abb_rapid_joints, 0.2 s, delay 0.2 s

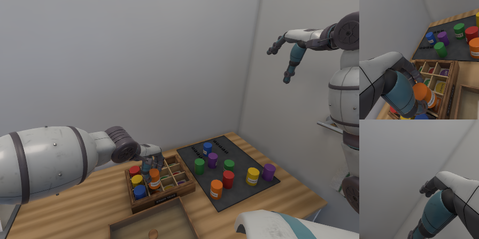R joints 91 -4 -22 109 15 -94 14, 788 99 540, 52 24 -82, 74 35 57, 119, tips 21 -14 152, 30 130 154, 6 130 155. L joints 90 109 -78 129 69 -37 28, 492 523 155, 0 0 -100, -100 7 0, 42, tips 21 -27 153, 33 -88 154, 9 -89 154. Torso joints 408. Base. Camera 62 257 663, 83 28 -48, 30 -95 -3
T_ROB_R: MoveAbsJ [90.5,-4.4,-21.6,109.2,14.6,-93.7,13.9], vmax, fine, tool0;
T_ROB_R: g_MoveTo 119.0;
T_ROB_R: Set_thumb [21.3,-13.6,151.9];
T_ROB_R: Set_index [29.9,129.6,153.6];
T_ROB_R: Set_middle [5.8,130.3,154.5];
T_ROB_L: MoveAbsJ [90.3,109.0,-78.1,129.4,69.2,-37.4,28.4], vmax, fine, tool0;
T_ROB_L: g_MoveTo 41.7;
T_ROB_L: Set_thumb [21.0,-26.6,152.8];
T_ROB_L: Set_index [33.4,-88.2,154.3];
T_ROB_L: Set_middle [9.3,-89.2,153.8];
Set_torso [407.7];
Set_base [0.0,0.0,0.0];

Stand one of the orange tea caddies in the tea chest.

T_ROB_R: MoveAbsJ [90.5,-4.4,-21.6,109.3,14.6,-93.7,13.9], vmax, fine, tool0;
T_ROB_R: Set_thumb [21.2,-13.5,151.9];
T_ROB_R: Set_index [30.0,129.5,153.6];
T_ROB_R: Set_middle [5.7,130.2,154.5];
T_ROB_L: MoveAbsJ [87.8,106.3,-83.6,127.7,59.0,-32.1,35.0], vmax, fine, tool0;
T_ROB_L: g_MoveTo 40.9;
T_ROB_L: Set_thumb [20.8,-25.6,152.8];
T_ROB_L: Set_index [33.6,-89.3,154.3];
T_ROB_L: Set_middle [10.1,-89.3,153.8];
Set_base [0.1,0.1,0.0];
